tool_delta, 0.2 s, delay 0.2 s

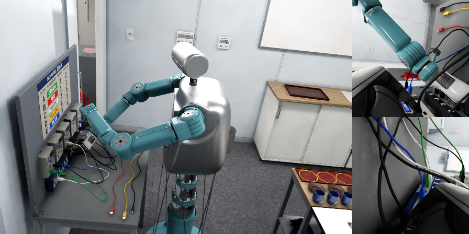R -454 1071 1496, -74 67 0, 4 4 -100, 2, tips 16 35 124, 16 59 126, 7 45 63. L -403 878 1456, -56 81 17, -29 0 -96, 2, tips 16 -35 124, 16 -57 126, 7 -45 63. Base. Camera 1138, 5 46 88, 99 -10 0

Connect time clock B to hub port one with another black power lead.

R491496507500500497498t502536481i507464479m500500499 L500500501500500500498t501493499i501507497 B500500500
